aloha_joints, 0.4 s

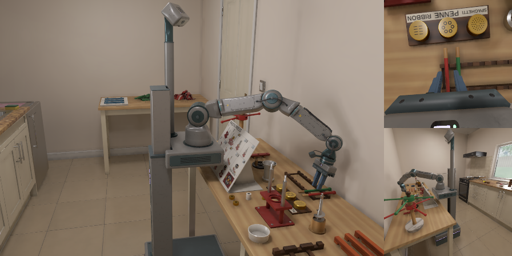R joints 17 72 -29 58 22 69 -43, 579 -340 66, -27 0 -96, -2 100 1, 28. Torso joints 608. Base. Camera -287 -1566 760, 19 94 -29, 98 -19 1
[0.301, 1.259, -0.511, 1.010, 0.379, 1.198, -0.744, 0.25, 0.608, 0.000, 0.000, 0.000]

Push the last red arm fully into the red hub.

[0.311, 1.275, -0.515, 0.980, 0.384, 1.208, -0.717, 0.25, 0.608, 0.000, 0.000, 0.000]
